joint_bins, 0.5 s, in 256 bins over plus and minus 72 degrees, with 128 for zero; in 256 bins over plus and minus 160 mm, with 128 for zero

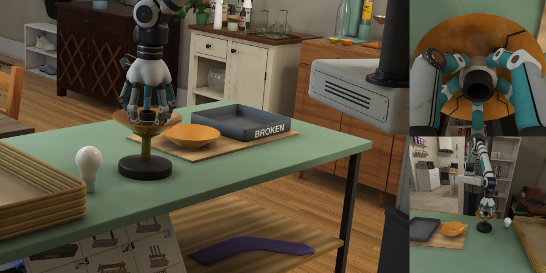R joints -45 51 83 0 46 170, 494 444 129, 0 0 -100, -57 -82 0, 50, tips 0 -32 147, 31 -10 148, 20 28 147, -19 27 147, -31 -10 147. Torso joints 796. Camera -991 922 554, 88 -37 -28, -37 -93 7

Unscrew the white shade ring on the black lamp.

128 128 128 128 128 120 52 128 137 122 110 135 119 116 112 120 139 112 120 146 134 120 128
